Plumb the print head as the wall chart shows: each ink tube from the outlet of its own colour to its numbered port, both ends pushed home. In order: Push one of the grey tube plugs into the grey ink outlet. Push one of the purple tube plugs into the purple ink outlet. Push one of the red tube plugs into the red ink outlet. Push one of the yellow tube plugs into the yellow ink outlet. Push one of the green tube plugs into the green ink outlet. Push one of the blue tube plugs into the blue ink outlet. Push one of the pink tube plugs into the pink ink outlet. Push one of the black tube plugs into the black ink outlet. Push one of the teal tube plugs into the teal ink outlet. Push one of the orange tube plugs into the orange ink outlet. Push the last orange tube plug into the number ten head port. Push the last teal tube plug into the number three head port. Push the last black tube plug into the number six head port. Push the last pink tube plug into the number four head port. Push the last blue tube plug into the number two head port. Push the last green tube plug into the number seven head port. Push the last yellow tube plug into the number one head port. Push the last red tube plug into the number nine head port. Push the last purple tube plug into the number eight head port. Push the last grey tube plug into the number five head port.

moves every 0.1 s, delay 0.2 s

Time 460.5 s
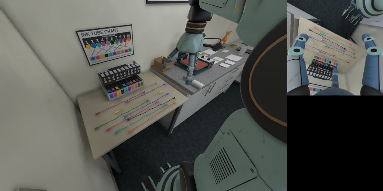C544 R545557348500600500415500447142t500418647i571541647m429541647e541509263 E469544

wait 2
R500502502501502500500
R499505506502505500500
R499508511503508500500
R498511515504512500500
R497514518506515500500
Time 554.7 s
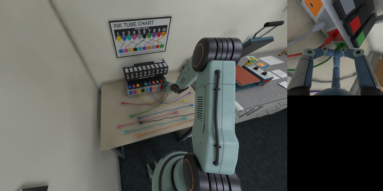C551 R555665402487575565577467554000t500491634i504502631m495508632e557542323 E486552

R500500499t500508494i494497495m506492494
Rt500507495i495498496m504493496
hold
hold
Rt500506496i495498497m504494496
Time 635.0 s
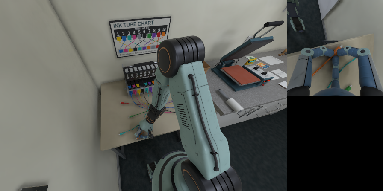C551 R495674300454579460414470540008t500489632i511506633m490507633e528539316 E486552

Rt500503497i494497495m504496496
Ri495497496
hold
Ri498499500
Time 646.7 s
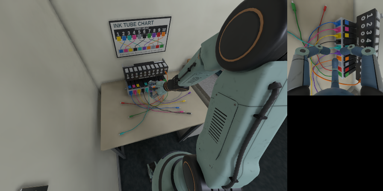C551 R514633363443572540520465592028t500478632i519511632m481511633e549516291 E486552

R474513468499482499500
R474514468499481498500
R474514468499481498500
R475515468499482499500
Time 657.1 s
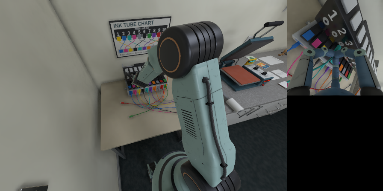C551 R491634399486566574579463548001t500491633i505503630m492506633e526528304 E486552

R498500510t500511492i489494491m514491488
R497500512t500512492m514490487
R497501512
R498500510
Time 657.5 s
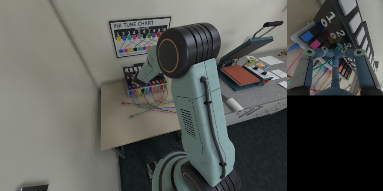C551 R490634402486566574579463548001t500491633i505503630m492506633e526529306 E486552

hold
R499500506
R500500502
R500500500
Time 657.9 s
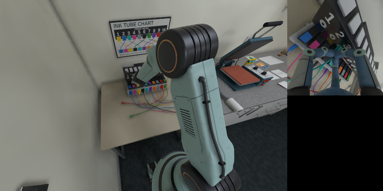C551 R490634402486566574579463548001t500491632i505503630m491506633e525529306 E486552

R501500499
R501500499
R501500499
hold
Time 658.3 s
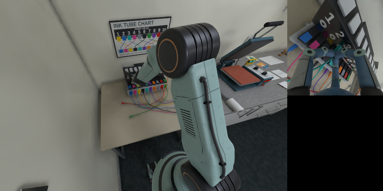C551 R491634401486565574579463548001t500491633i505503630m492506633e526529304 E486552

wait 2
Rt500510493i490494492m513491489
Rt500504496i497498497m506495494
Rt500497499i505502501m498499498
Rt500494500i508504502m495501499
Rt500494500
Rm496502501
Rt500499500
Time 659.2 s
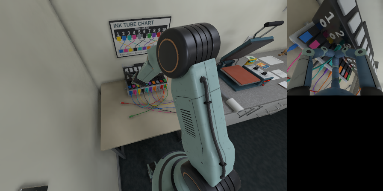C551 R491634401486566574579463548008t500487632i510506632m489506632e526529304 E486552

hold
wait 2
R501493496t500498500i502501500m499501500
R503485491t500494500i505503500m495503500
R509482484500501500500
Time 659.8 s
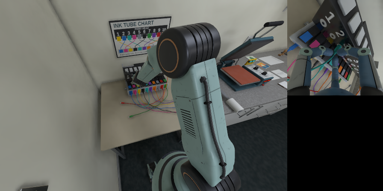C551 R491634400486566574579463548014t500485633i513507633m487508633e526528303 E486552

R516482479499504499500t500495500i504503500m496502500
R524488476499509499500i503502500m497501500
R530495474498514500500
R530500475498517500500
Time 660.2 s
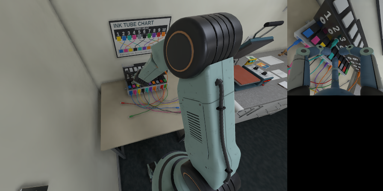C551 R496627393490566574581462545025t500479633i518510633m482510633e530521295 E486552

R529502477498518500500
R529504478498519500500
R529505479498519499500
R529506479498519499500
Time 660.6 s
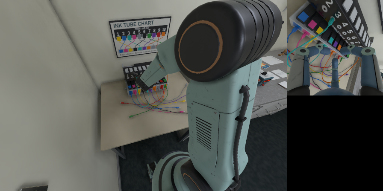C551 R511627381510568573591464521028t500478633i519511633m481511633e532517289 E486552

R530506479498519500500
R530507480498519501500
R530507481498519501500
R530508481498519500500
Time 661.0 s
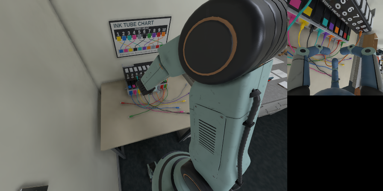C551 R523629372526570567594465500028t500478633i519511633m481511633e533516287 E486552

R530509482498518500500
R530511483498518501500
R530511484498519501500
R531512484498519501500
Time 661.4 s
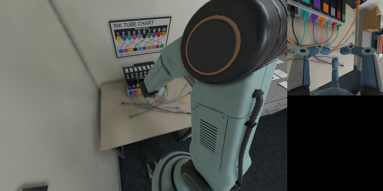C551 R537633364542572555591466475028t500478633i519511633m481511633e534516288 E486552

R530513485498518501500
R530514486499518501500
R530515487499518501500
R530516488499518501500
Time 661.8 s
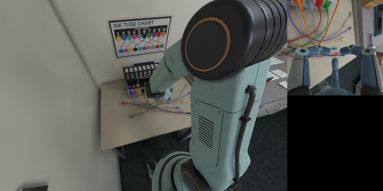C551 R552639356555574538580467449028t500478633i519511633m481511633e535518292 E486552

R530517490499518501500
R530518490499518501500
R529518491499518502500
R529519491499518502500
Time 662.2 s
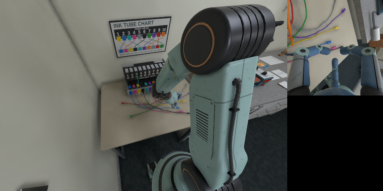C551 R564646351561576523566468432028t500478633i519511633m481511633e538522300 E486552

R529521491500518501500
R527521492500517501500
R525521493500514502500
R522522494500511501500
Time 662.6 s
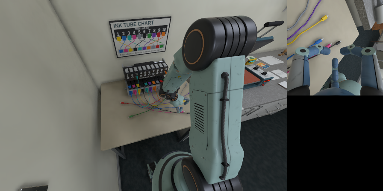C551 R577655346563578505545468417028t500478633i519511633m481511633e543528309 E486552

R519521494500508501500
R513517496
R508513498500502500500
R503507499
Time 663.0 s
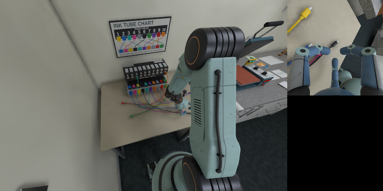C551 R586665343561579495532469411028t500478633i519511633m481511633e548535316 E486552

R501502500
hold
hold
hold
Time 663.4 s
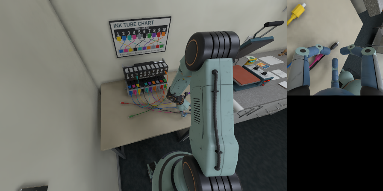C551 R587666343561579494531469410028t500478633i519511633m481511633e548536318 E486552

R505504500500503500500t500501500i499499500m501500500
R510509500500506500500
R510511500500506500500
R507511501500506500500
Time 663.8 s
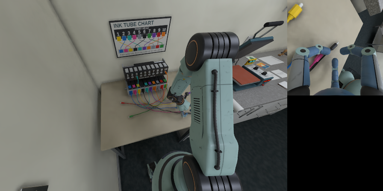C551 R589668343561579491527469409027t500479633i519511633m481511633e550538320 E486552

R503511500500505500500
R501510500500503500500
R500508500
R500506500
